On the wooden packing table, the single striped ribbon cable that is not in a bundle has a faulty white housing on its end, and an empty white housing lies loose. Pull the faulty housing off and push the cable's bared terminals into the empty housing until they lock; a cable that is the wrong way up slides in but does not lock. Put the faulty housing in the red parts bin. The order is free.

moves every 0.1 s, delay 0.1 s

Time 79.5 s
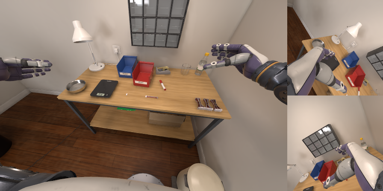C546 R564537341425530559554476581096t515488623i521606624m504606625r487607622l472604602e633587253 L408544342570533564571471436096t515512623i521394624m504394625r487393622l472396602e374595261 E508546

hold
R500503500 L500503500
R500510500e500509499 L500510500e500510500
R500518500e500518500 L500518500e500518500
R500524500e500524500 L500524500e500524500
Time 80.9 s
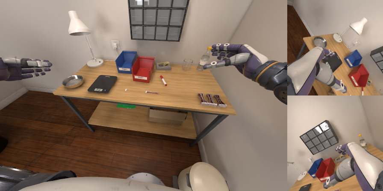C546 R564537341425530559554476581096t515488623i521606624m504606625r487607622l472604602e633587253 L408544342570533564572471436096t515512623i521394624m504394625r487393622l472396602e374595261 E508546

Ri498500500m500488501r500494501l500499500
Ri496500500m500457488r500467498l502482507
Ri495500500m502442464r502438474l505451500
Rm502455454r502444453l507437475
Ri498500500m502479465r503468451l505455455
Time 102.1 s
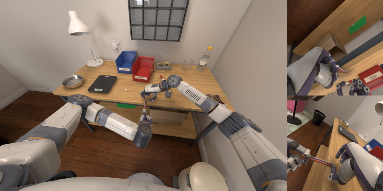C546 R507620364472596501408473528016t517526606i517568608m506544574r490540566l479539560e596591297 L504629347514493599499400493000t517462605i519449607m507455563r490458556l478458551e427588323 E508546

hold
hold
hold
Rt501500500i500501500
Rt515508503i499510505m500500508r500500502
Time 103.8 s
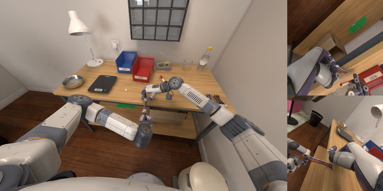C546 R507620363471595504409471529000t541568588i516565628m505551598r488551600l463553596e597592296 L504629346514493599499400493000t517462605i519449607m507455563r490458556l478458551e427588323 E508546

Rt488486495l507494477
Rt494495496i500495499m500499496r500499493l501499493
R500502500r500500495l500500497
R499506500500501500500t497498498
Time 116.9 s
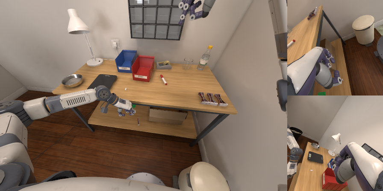C546 R535514359453587516423451542000t521544581i518547624m506543574r490540566l478539560e609543299 L475635341501600493401500488013t517473607i518433608m506457574r490460566l479461559e383573301 E508546

R500519500e500520500 L500520500e500520500
R500523500e501523500 L500524500e500523500
R500526500e501525499 L500526500e501524500
R500528500e502526499 L500527500e501524500
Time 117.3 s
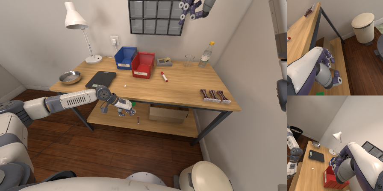C546 R535514359453587516423451542000t521544581i518547624m506543574r490540566l478539560e609542299 L475636342501600493401500488013t517473607i518433608m506457574r490460566l479461559e383572301 E508546

R500524500e501524500 L500524500e501523500
R500522500e500522500 L500522500e500521500
R500520500e500521500 L500520500e500520500
R500520500e500520500 L500519500e500520500
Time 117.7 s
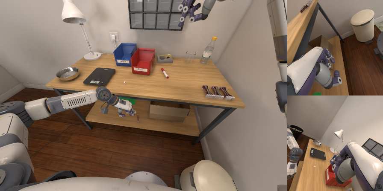C546 R535515359453587516423451542000t521544581i518547624m506543574r490540566l478539560e609544298 L475637342501600493401500488013t517473607i518433608m506457574r490460566l479461559e383573300 E508546

R500520500e500520500 L500520500e500520500
R500520500e500520500 L500520500e500520500
R500520500e500520500 L500520500e500520500
R500520500e500520500 L500520500e500520500
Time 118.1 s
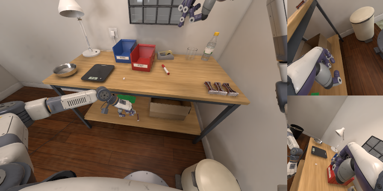C546 R535515359453587516423451542000t521544581i518547624m506543574r490540566l478539560e609544298 L475637341501600493401500488013t517473607i518433608m506457574r490460566l479461559e383573300 E508546

R500520500e500520500 L500520500e500520500
R500520500e500520500 L500520500e500520500
R500520500e500520500 L500520500e500520500
R500519500e500519500 L500519500e500520500
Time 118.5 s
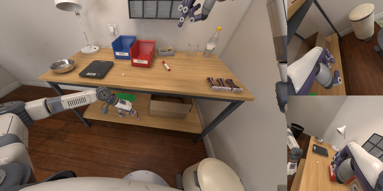C546 R535515359453587516423451542000t521544581i518547624m506543574r490540566l478539560e609544298 L475637342501600493401500488013t517473607i518433608m506457574r490460566l479461559e383573300 E508546

R500519500e500519500 L500519500e500519500
R500518500e500519500 L500519500e500519500
R500520500e500520500 L500520500e500519500
R500518501e500519500 L500518500e500519500
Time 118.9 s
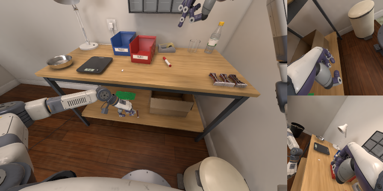C546 R535515359453587516423451542000t521544581i518547624m506543574r490540566l478539560e609545298 L475637342501600493401500488013t517473607i518433608m506457574r490460566l479461559e383575300 E508546

R500519500e500519500 L500519500e500519500
R500518500e500519500 L500519500e500519500
R500520500e501520499 L500520500e500519500
R500519500e500519500 L500518500e500519500
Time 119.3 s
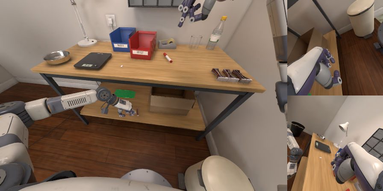C546 R535515359453587516423451542000t521544581i518547624m506543574r490540566l478539560e609545298 L475637341501600493401500488013t517473607i518433608m506457574r490460566l479461559e383575300 E508546

R500520500e500520500 L500519500e500519500
R500518500e500518500 L500518500e500518500
R500517500e500518500 L500518500e500518500
R500518500e500518500 L500519500e500518500
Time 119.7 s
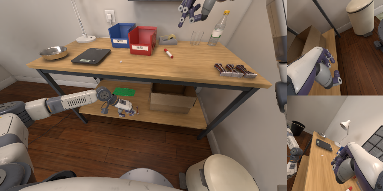C546 R535515359453587516423451542000t521544581i518547624m506543574r490540566l478539560e609544298 L475637341501600493401500488013t517473607i518433608m506457574r490460566l479461559e383574300 E508546

R500518500e500518500 L500518500e500518500
R500519500e501519499 L500519500e500518500
R500517500e500518500 L500517500e500518500
R500518500e500518500 L500518500e500518500
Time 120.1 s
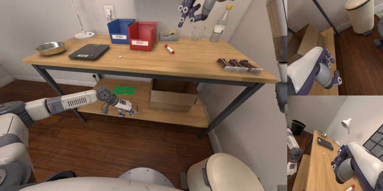C546 R535516359453587516423451542000t521544581i518547624m506543574r490540566l478539560e609544298 L475637341501600493401500488013t517473607i518433608m506457574r490460566l479461559e383574300 E508546

R500517500e500517500 L500517500e500518500
R500518500e500518500 L500518500e500518500
R500517500e500518500 L500517500e500518500
R500518500e500518500 L500518500e500518500
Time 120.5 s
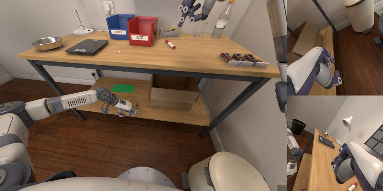C546 R535515359453587516423451542000t521544581i518547624m506543574r490540566l478539560e609545298 L475637342501600493401500488013t517473607i518433608m506457574r490460566l479461559e383575300 E508546

R500518500e500518500 L500518500e500518500
R500518500e500518500 L500518500e500518500
R500519500e500519500 L500519500e500518500
R500518500e500518500 L500517500e500517500
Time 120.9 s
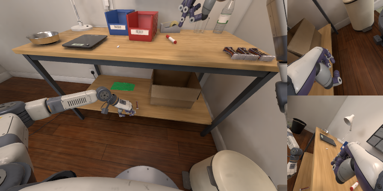C546 R535515359453587516423451542000t521544581i518547624m506543574r490540566l478539560e609544298 L475637342501600493401500488013t517473607i518433608m506457574r490460566l479461559e383574300 E508546

R500517500e500517500 L500517500e500517500
R500517500e500517500 L500517500e500517500
R500517500e500517500 L500517500e500517500
R500516500e500516500 L500516500e500517500
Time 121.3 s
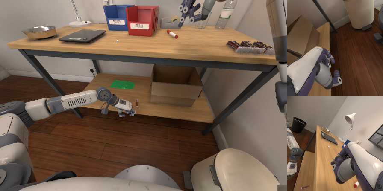C546 R535515359453587516423451542000t521544581i518547624m506543574r490540566l478539560e609545299 L475637342501600493401500488013t517473607i518433608m506457574r490460566l479461559e383575300 E508546

R500516500e500517500 L500516500e500517500
R500517500e500518500 L500518500e500517500
R500517500e500517500 L500517500e500516500
R500513500e500514500 L500513500e499515501
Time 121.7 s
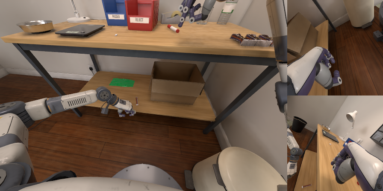C546 R535515359453587516423451542000t521544581i518547624m506543574r490540566l478539560e609544298 L475637341501600493401500488013t517473607i518433608m506457574r490460566l479461559e383574300 E508546

R500509500e498511500 L500509500e499513500
R500506500 L499505500e499508500
L500502500
R500501500
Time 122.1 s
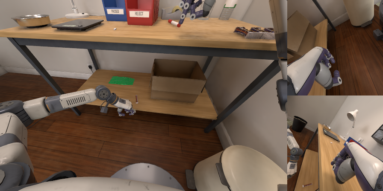C546 R535513359453587516423451542000t521544581i518547624m506543574r490540566l478539560e609543299 L475635342501600493401500488013t517473607i518433608m506457574r490460566l479461559e383573300 E508546

hold
hold
L505503522502500501500
L510506544504500501500
L514507557505500501500
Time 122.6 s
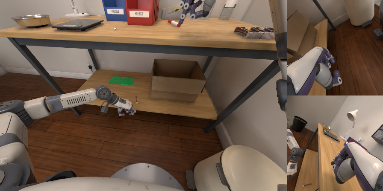C546 R535513359453587516423451542000t521544581i518547624m506543574r490540566l478539560e609543299 L475635342501600493401500488013t517473607i518433608m506457574r490460566l479461559e384574302 E508546

L513507556506500501500
L513508557506500501500
R500500500 L513509556506500501500e537507525
L513512556505500501500e540506524
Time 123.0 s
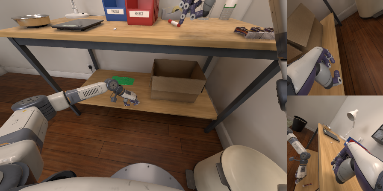C546 R535513359453587516423451542000t521544581i518547624m506543574r490540566l478539560e609543299 L481638367500600500401500488013t517473607i518433608m506457574r490460566l479461559e397578312 E508546

L511516554505499500500e543507523
L509520547
L506521539
L504519526502500501500
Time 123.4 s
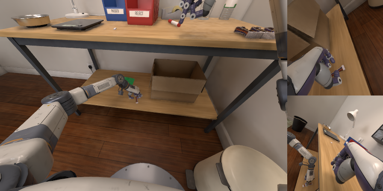C546 R535513359453587516423451542000t521544581i518547624m506543574r490540566l478539560e608543299 L485644389499600505401500487013t517473607i518433608m506457574r490460566l479461559e415581321 E508546

L502514517
L501507509
L500503504500500500500
hold
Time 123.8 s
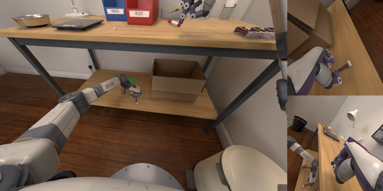C546 R535513359453587516423451542000t521544581i518547624m506543574r490540566l478539560e609543299 L486650397499600507401500487013t517473607i518433608m506457574r490460566l479461559e425584324 E508546

hold
hold
L500513502498500500500
L500524503495499499500
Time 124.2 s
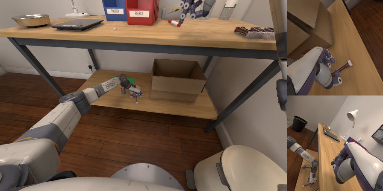C546 R535513359453587516423451542000t521544581i518547624m506543574r490540566l478539560e609543299 L486650397499600506401500487013t517473607i518433608m506457574r490460566l479461559e425584324 E508546

L500524502
L500514501498500500500
L500507500
L500507500
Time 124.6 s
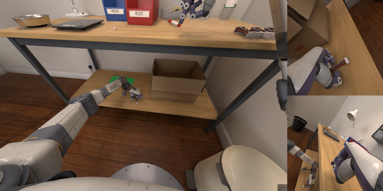C546 R535513359453587516423451542000t521544581i518547624m506543574r490540566l478539560e609543299 L486658398500600502401500487013t517473607i518433608m506457574r490460566l479461559e433587325 E508546

hold
hold
Li499499501
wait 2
L499504500
Lt500495500i500504501
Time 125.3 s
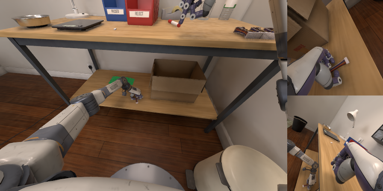C546 R535513359453587516423451541000t521544581i518547624m506543574r490540566l478539560e609543299 L487658398500600502401500487012t517473606i517434607m506457574r490460566l479461559e435587325 E508546

L499503500
hold
Li500504501
Lt500499500i500504500
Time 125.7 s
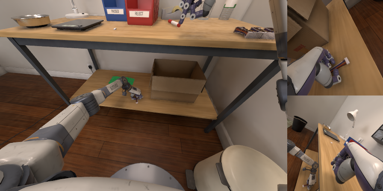C546 R535513359453587516423451542000t521544581i518547624m506543574r490540566l478539560e609543299 L487658398500600502401500487006t517468606i518437607m506457574r490460566l479461559e435587325 E508546

Lt500498500i500504500
L498504499t500498500i500504500
Lt500497500i500504501
Lt500497500i500504501
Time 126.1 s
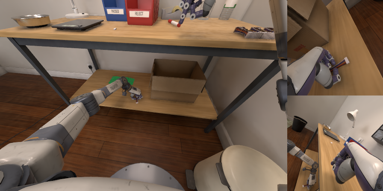C546 R535513359453587516423451542000t521544581i518547624m506543574r490540566l478539560e609543299 L487658398500600502401500487002t517466606i518441607m506457574r490460566l479461559e435587325 E508546

Lt500497500i500504501
Lt500500499i500501499
Lt501498498i501503498m500500498r500500498l500499499
Lt501496497i501504497m500500497r500500497l501500497
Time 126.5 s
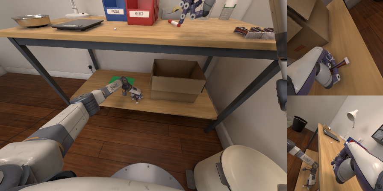C546 R535513359453587516423451541000t521544581i518547624m506543574r490540566l478539560e609543299 L487658398500600502401500487001t517465607i518442608m506457574r490460566l479461559e435587325 E508546

Lm500500497
Lt500495498i500505499m500500497r500500497l501500497
Lm500500497r500500497
Lm500500497l500500498
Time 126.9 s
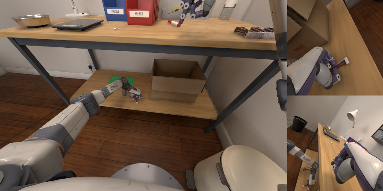C546 R535513359453587516423451542000t521544581i518547624m506543574r490540566l478539560e609543299 L487658398500600502401500487001t517466606i518442607m506456570r490460562l479461556e435587325 E508546

Lm500500497r500500497l500500498
L498502499
L498498499m500500497r500499497l500499498
L499494499
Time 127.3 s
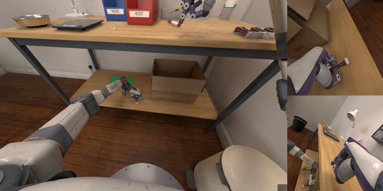C546 R535513359453587516423451542000t521544581i518547624m506543574r490540566l478539560e609543299 L487658398500600502401500487001t517466606i518442607m506456567r490460559l479461554e434587325 E508546

L500491500t501494497i501505497m500500497r499499498l500499498
L500488499
L499485496
L498484492m500499499r500499499l500499499
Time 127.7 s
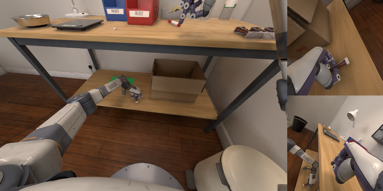C546 R535513359453587516423451542000t521544581i518547624m506543574r490540566l478539560e609543299 L486654397499600502401500487001t517466606i518442608m506456564r490459557l479459552e432586325 E508546

L498485487e475492497
L498490488
L499495493
hold
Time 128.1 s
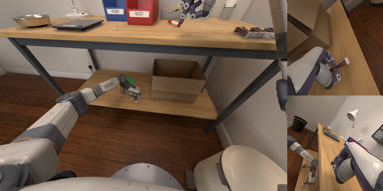C546 R535513359453587516423451542000t521544581i518547624m506543574r490540566l478539560e609543299 L486649393499600502401499487002t518466606i518443608m506455563r490458556l478459551e423584324 E508546

hold
hold
L498496484500501500500
L497491467500503500500
L495488457500504500500
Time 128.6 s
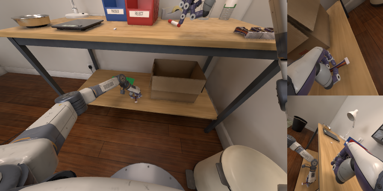C546 R535513359453587516423451542000t521544581i518547624m506543574r490540566l478539560e608543299 L486649391499600502401500488002t517466606i518443608m506455563r490458556l478459551e420583323 E508546

L496488457500504499500
L495488458499504499500e467492485
L495488459499504500500
L497486459499505500500
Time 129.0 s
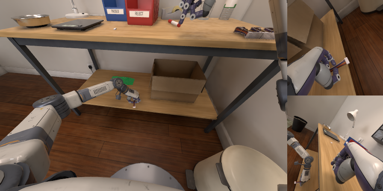C546 R535513359453587516423451542000t521544581i518547624m506543574r490540566l478539560e609543299 L484644374500600502400500493002t518466606i518443608m506455563r490458556l478459551e404581316 E508546

L498483459499505500500
L498480461499505500500
L500478464500505500500
L502474467500505500500
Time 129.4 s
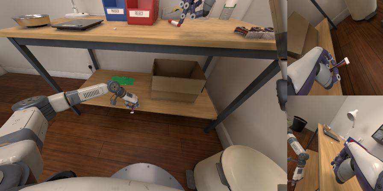C546 R535513359453587516423451542000t521544581i518547624m506543574r490540566l478539560e609543299 L482637357500600502400500499002t518466606i518443608m506455563r490458556l478459551e394578310 E508546

L504471469499505500500e489485495
L505467473499506500500
L507465476499506500500
L507468480499505500500
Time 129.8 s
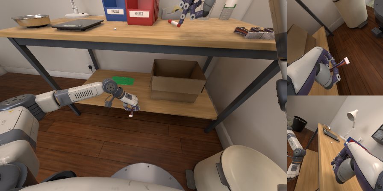C546 R535513359453587516423451542000t521544581i518547624m506543574r490540566l478539560e609544299 L484626345500600502400500507002t518466606i518442608m506455563r490458556l478459551e390573308 E508546

L506473484499504500500
L504480488500503500500
L503486492500502500500
L502493496
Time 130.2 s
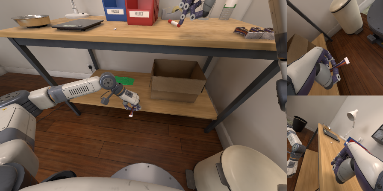C546 R535514359453587516423451542000t521544581i518547624m506543574r490540566l478539560e609544299 L486614338500600502401500513002t518466606i518442608m506455563r490458556l478459551e389569308 E508546

hold
hold
hold
R500499500 L500500500
R500497500 L500497500
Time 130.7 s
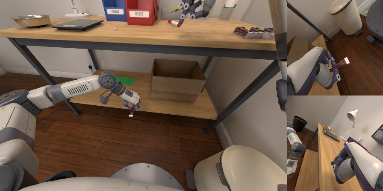C546 R535513359453587516423451542000t521544581i518547624m506543574r490540566l478539560e609544299 L487613337500600502401500513002t518466606i518442608m506455563r490458556l478459551e389568309 E508546

R500494500e501494499 L500494500e500492500
R500490500e501489499 L500490500e500487500
R500486500e501486499 L500486500e500484500
R500484500e500484500 L500484500e500483500
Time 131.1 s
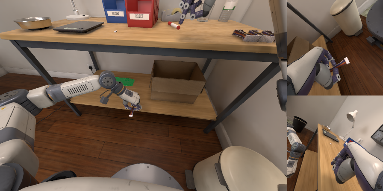C546 R535513359453587516423451542000t521544581i518547624m506543574r490540566l478539560e609544299 L487613337500600502401500513002t518466606i518442608m506455563r490458556l478459551e389569309 E508546

R500480500e500481500 L500480500e500480500
R500477500e500477500 L500477500e500477500
R500474500e500475500 L500474500e500475500
R500472500e499473500 L500472500e500474500
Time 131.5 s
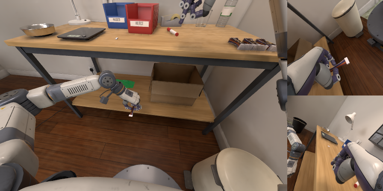C546 R535513359453587516423451542000t521544581i518547624m506543574r490540566l478539560e609545299 L487612337500600502401500513002t518466606i518442608m506455563r490458556l478459551e389569309 E508546

R500470500e499472500 L500470500e500474501
R500475500e500476500 L500475500e500476500
R500478500e500478500 L500477500e500477500
R500479500e501479500 L500478500e500477500
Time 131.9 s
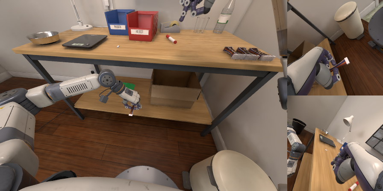C546 R535512359453587516423451541000t521544581i518547624m506543574r490540566l478539560e608543299 L487611337500600502401500513002t518466606i518442608m506455563r490458556l478459551e389568309 E508546

R500476500e500476500 L500476500e500476500
R500475500e500476500 L500476500e500476500
R500475500e500476500 L500476500e500476500
R500476500e501476500 L500476500e500476500
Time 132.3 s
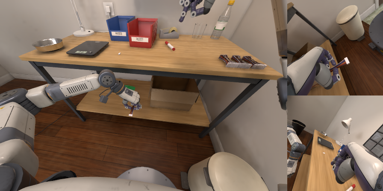C546 R535512359453587516423451542000t521544581i518547624m506543574r490540566l478539560e608543299 L487611337500600502401500513002t518466606i518442608m506455563r490458556l478459551e389569309 E508546

R500476500e501476499 L500475500e500476500
R500475500e500476500 L500475500e500476500
R500475500e500476500 L500475500e500475500
R500477500e501477500 L500477500e500475500
